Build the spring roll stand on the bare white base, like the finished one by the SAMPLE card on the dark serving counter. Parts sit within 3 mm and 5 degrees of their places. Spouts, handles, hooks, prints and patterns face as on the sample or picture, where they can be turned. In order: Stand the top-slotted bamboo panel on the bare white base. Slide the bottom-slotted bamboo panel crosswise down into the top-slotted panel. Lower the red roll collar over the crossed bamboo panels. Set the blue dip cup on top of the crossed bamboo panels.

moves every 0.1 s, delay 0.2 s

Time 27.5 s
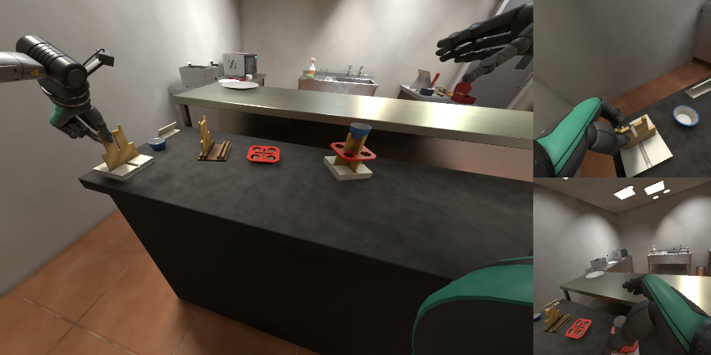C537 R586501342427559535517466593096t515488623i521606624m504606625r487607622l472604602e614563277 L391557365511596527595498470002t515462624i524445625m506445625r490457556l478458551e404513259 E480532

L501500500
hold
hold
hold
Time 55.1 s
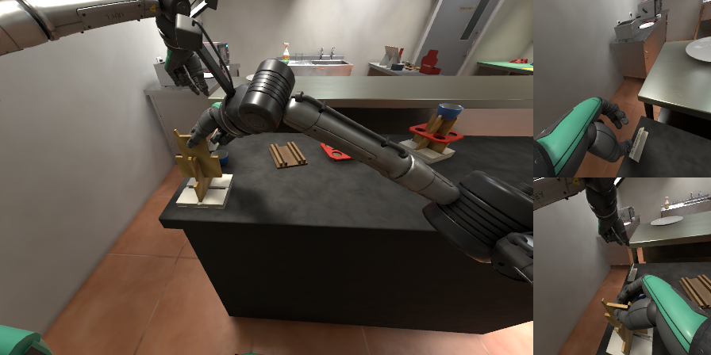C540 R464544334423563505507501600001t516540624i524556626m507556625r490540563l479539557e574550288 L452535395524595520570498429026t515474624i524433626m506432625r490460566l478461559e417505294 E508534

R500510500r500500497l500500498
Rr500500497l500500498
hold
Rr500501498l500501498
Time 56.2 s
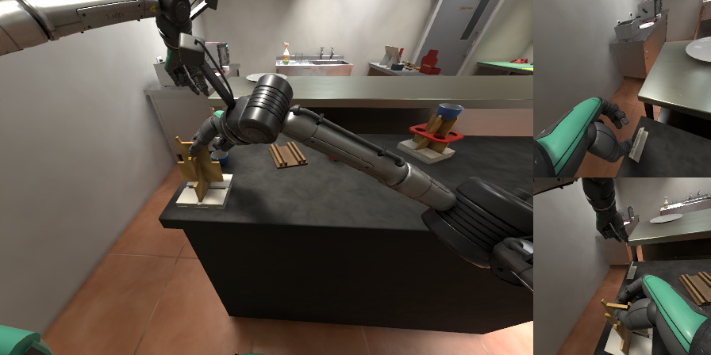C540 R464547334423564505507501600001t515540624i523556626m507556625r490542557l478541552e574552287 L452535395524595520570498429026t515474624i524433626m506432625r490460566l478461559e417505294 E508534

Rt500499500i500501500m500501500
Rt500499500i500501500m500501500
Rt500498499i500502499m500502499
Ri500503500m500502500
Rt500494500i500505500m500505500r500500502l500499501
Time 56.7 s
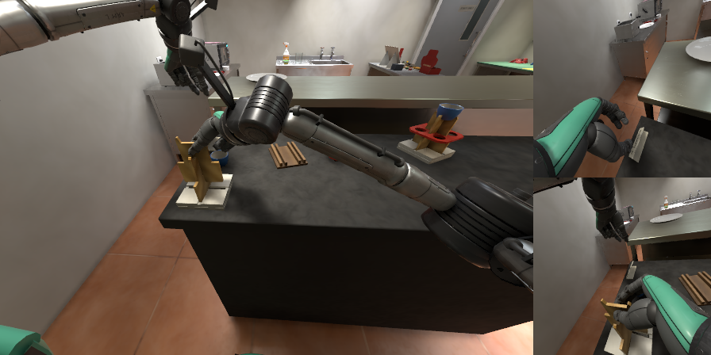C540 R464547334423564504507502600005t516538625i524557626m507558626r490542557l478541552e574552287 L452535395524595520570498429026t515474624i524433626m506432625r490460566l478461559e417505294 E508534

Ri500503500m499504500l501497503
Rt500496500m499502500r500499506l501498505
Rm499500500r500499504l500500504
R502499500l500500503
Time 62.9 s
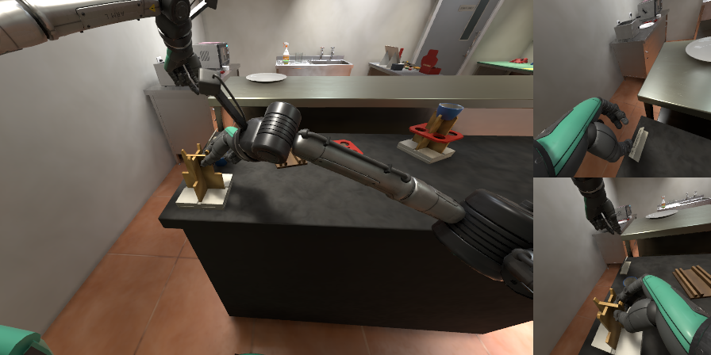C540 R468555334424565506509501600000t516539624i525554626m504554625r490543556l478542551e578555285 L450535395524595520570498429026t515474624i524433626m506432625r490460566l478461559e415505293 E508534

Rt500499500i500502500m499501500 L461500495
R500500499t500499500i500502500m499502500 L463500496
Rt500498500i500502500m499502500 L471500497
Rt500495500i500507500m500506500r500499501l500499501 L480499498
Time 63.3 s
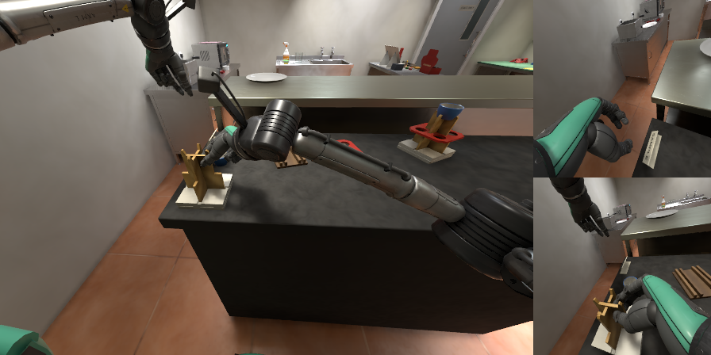C540 R468555334425566505509502600004t516536624i525555626m504556625r490543556l478542551e578555285 L437535393524595520570498429026t515474624i524433626m506432625r490460566l478461559e407507289 E508534

Rt499494500i499509500m501506500r500500503l500500503 L491499498
Rt499496500i499508499m502504500r500499504l500499504 L497499499
Ri499502500r500499503l501498505
R501499500t500498500i500501500m501502500r500497504 L500500500
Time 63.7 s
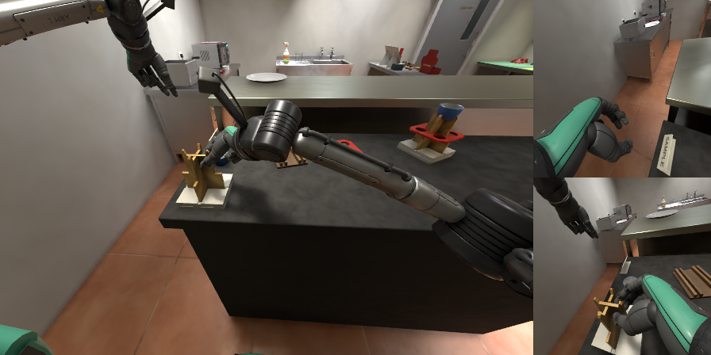C540 R468555334425566505509502600016t516532624i524563626m504562625r490543558l478542553e579555285 L430535393524595520570498428026t515474624i524433626m506432625r490460566l478461559e404508287 E508534

R506495500t500495500i500503500m501505500r500498504
R514490500500500499500l500500502
R523484500r500500502e518489495
R531481503500499498500t500498500i500502500m500502500r500500502
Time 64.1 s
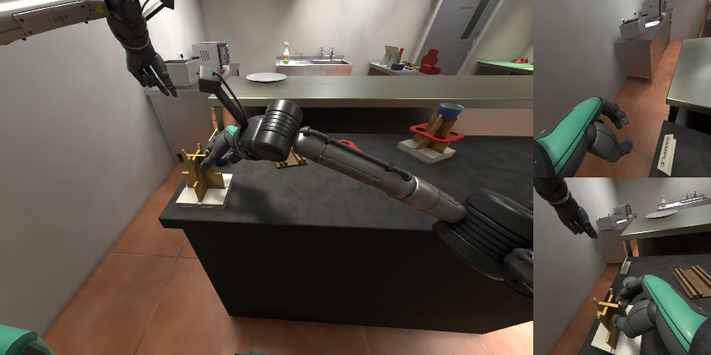C540 R470554334425566505508502600023t515528624i524566625m506566625r490540563l478540557e580555284 L429535393524595520570498429026t515474624i524433626m506432625r490460566l478461559e404508287 E508534

R539487511501498494500t500493500i500507500m500507500r500500502l501500501
R545499520500497491500t500488500i500512500m500512500
R549506527500497488500t500484500i500516500m500516500
R550508529500496488500t500482500i500517500m500517500l500499501
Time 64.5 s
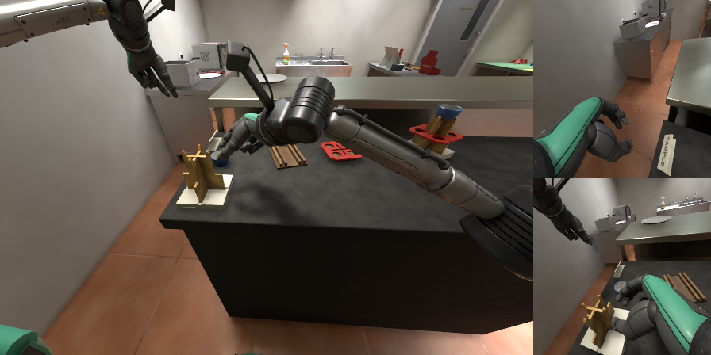C539 R483549337429570505507500600034t515523624i524571625m506571626r490540565l478540559e590551281 L430535393524595520570498429026t515474624i524433626m506432625r490460566l478461559e404508288 E508534

R551508528501496487500t500482500i500518500m500518500
R551509528501496487500t500482500i500517500m500518500
R550509528501496487500t500484499i500515499m500516500e513490493
R550509528501497487500
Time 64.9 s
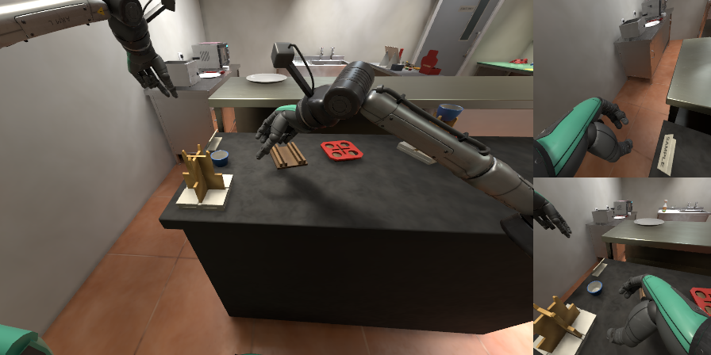C540 R504553347442581501501499600078t515501624i524594626m507593626r490540566l478539560e597548277 L430535393524595520570498429026t515474624i524433626m506432625r490460566l478461559e404508287 E508534

R550509528501497487500
R550509528501496487500
R550509528501496487500
R550510527501496487500
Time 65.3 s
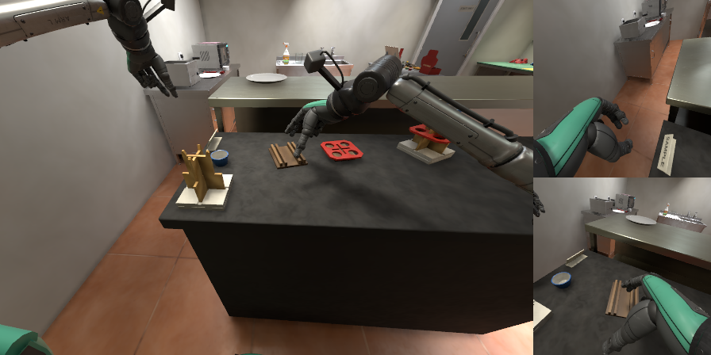C540 R525557359457590499496499600096t515488623i524606624m507606626r490540566l478539560e600544275 L430535393524595520570498429026t515474624i524433626m506432625r490460566l478461559e404508287 E508534

R550510527501497487500
R549509527501497487500
R547509527502497487500
R543508524502497488500e494491506
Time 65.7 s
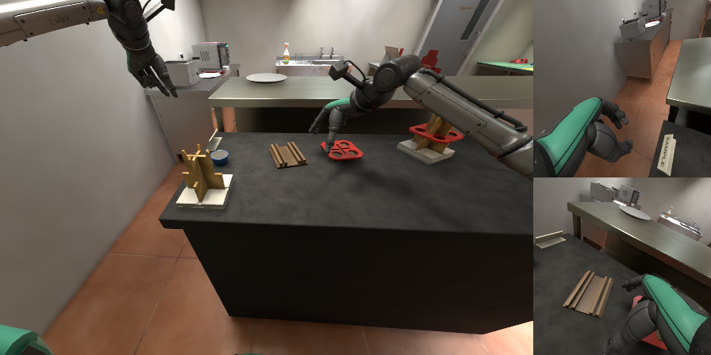C540 R543561368471596498491499600096t515488623i524606624m507606626r490540566l478539560e600543276 L430535393524595520570498429026t515474624i524433626m506432625r490460566l478461559e404508287 E508534

R535506519501497490500e494491505
R524504513501498493500
R512502507
hold
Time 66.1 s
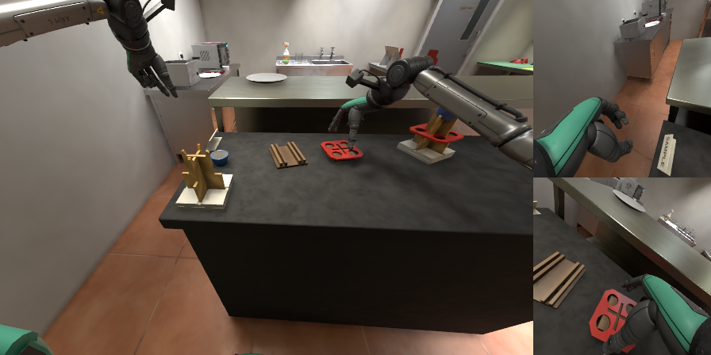C540 R561564378487599498487500599096t515488623i524606624m507606626r490540566l478539560e598540278 L430535393524595520570498429026t515474624i524433626m506432625r490460566l478461559e404508287 E508534

hold
hold
R500500499
Rt500499499i500502499m500500499
Rt500493497i499508496m499505497r500500506l501500501
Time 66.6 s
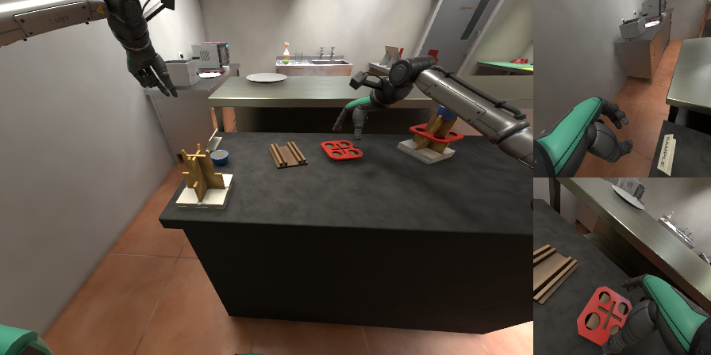C540 R564565379490599499486500599096t515488623i524606624m507606626r490540566l478539560e597539279 L430535393524595520570498429026t515474624i524433626m506432625r490460566l478461559e404508287 E508534

Rt500485492i498516491m499512492r499508527l501500515
Rt500480487i498521486m498518488r496545547l497521540
Rt499483487i498519485m498518487r498583534l490560539
Rt500490492i499511489m499513490r499576512l490583507
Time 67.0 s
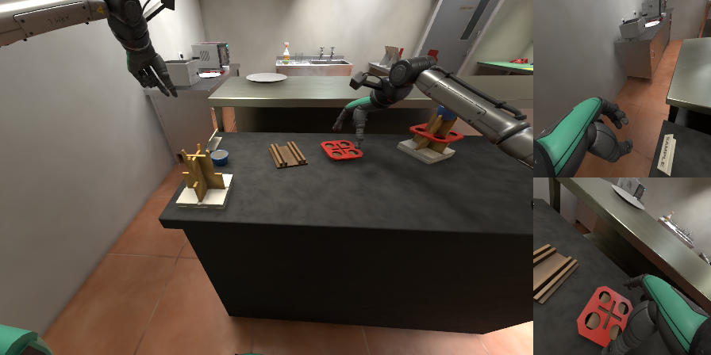C540 R564565379490599499486500599096t515474616i522619618m505617618r489549596l479539579e597539278 L430535393524595520570498429026t515474624i524433626m506432625r490460566l478461559e404508287 E508534

Rr500547491l492562487
Rt500498498r501516492l499527484
Rt500499498r500508495l501507493
R500504500t500505504i500493505m500494505r500495505l504496504
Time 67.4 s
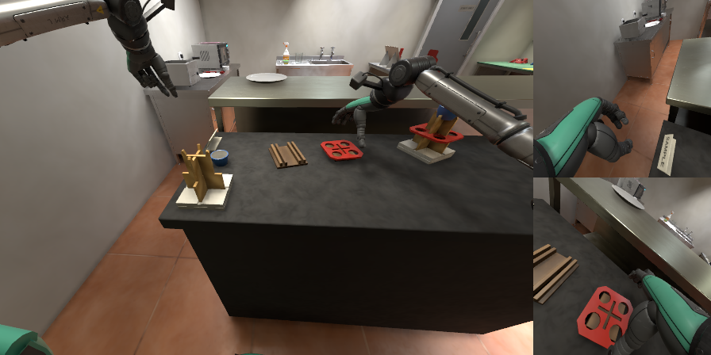C540 R564565379490599499486500599096t515464608i521630607m504630608r488627607l468620589e597539278 L430535393524595520570498429026t515474624i524433626m506432625r490460566l478461559e404508287 E508534

R499512500499500500500t500511509i500488510m500488510r500489509l503492508
R499515500t500512509i500488510m500488510r500488509
Rt500510507r500495504l501497503
R499508500t500506503i500495503m500495503r500496503l500498502
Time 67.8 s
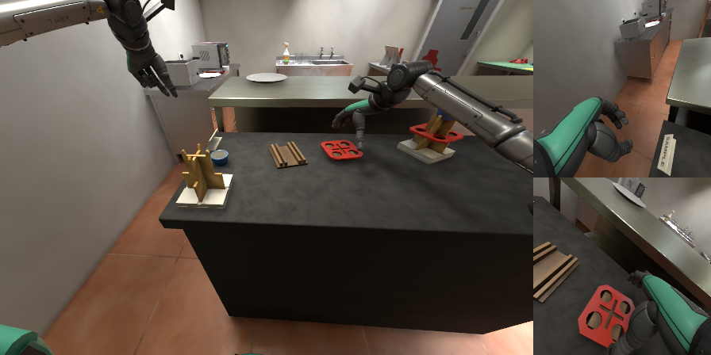C540 R564569379490599498486501599096t515473615i521620616m504620617r488619614l472615595e597541278 L430535393524595520570498429026t515474624i524433626m506432625r490460566l478461559e404508287 E508534

R498518499t500498499i500497501m500499500
R498525499t500493495i500498501m500498501r500498501
R498522499t500499499
R498513499t500503502
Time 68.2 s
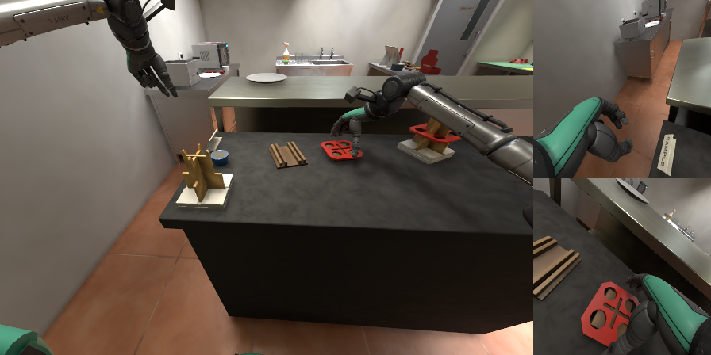C540 R564575379490599498486501599096t515475616i521615619m504616619r488615617l472613596e597544278 L430535393524595520570498429026t515474624i524433626m506432625r490460566l478461559e404508288 E508534

R499506499t500503501
Rt500502501
Rt500502501i500499500
Rt500504502i500496502m500498501r500493504l500494505
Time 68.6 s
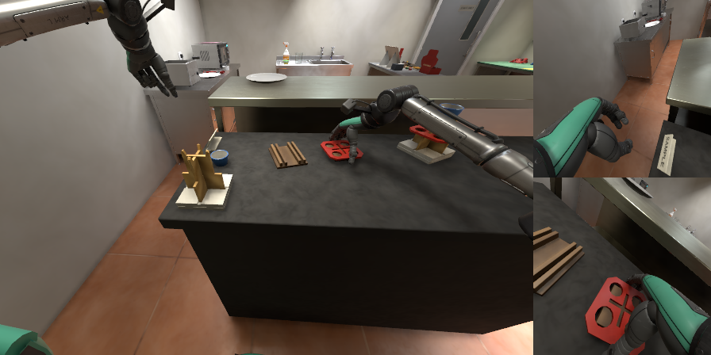C540 R563579379490599498486501599096t515477617i521614619m504615620r488616616l472613596e597546277 L430535393524595520570498429026t515474624i524433626m506432625r490460566l478461559e404508287 E508534

Rt500502501i500495503m500495503r500496503l500496503
Rt500504502r500496503l500496503
Rt500503502i500496503m500495503r500496503l500494504
Rt500503502i500495503m500495503r500495502
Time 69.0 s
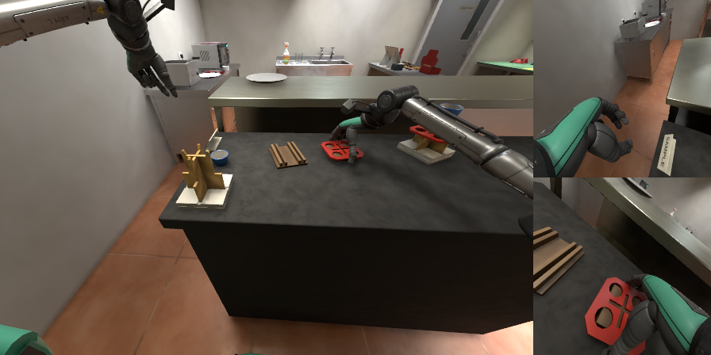C540 R563579379490599498486501599096t515480619i521610622m504611623r488611619l472608600e597546277 L430535393524595520570498429026t515474624i524433626m506432625r490460566l478461559e404508287 E508534

Rt500499500i500499500m500495502r500494501l500495503
Rm500495501r500494500l500497502
Rm500495500r500495500l501497502
Rt500501500m500495500r499500500
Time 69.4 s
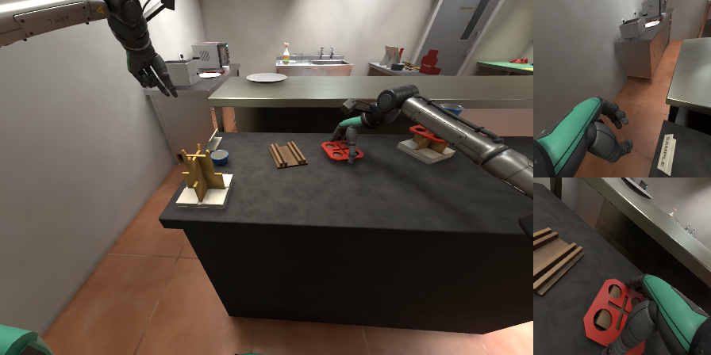C540 R563578379490599498486500599096t515479619i521610623m504605625r488604621l472601604e598546277 L430535393524595520570498429026t515474624i524433626m506432625r490460566l478461559e404508287 E508534

Rm500495500l501497502
Rm500495500l500498501
Rt500506502i500495502m499500500r500499500
Rt500511504i500494503m500499501r501498501
Rt499512504i500493502
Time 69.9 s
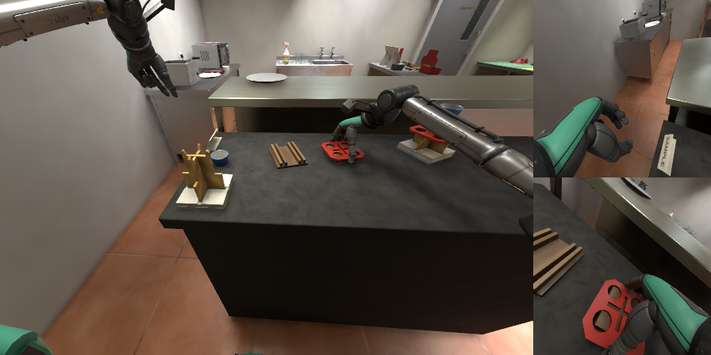C540 R563578379490599498486500599096t516479618i521608623m504601625r487604621l472599605e598545277 L430535393524595520570498429026t515474624i524433626m506432625r490460566l478461559e404508287 E508534

R500501500499500501500m500497500
Rt496508502m500495500
Ri500493503
hold
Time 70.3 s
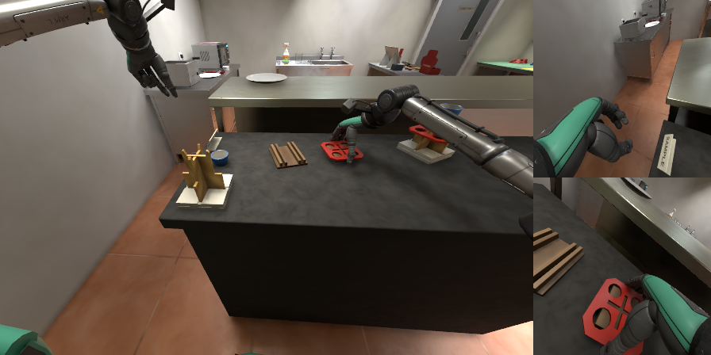C540 R563578379489599498486500599096t518482620i521608623m504602625r488605622l472600605e597546278 L430535393524595520570498429026t515474624i524433626m506432625r490460566l478461559e404508288 E508534

hold
R499492499
R495483498t495507502r500498500l501499501
R481477492500501500500
